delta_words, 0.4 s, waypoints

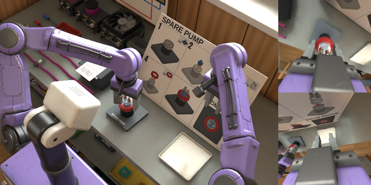R 242 884 631, 0 100 0, 72 0 -70, 30. L -25 1003 723, 0 100 0, 90 0 -44, 59. Base. Camera 1076, 1 79 61, 100 -2 0

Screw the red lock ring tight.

R right 0 tipaway 0 L right 0 cw 40 close 10 B500500500
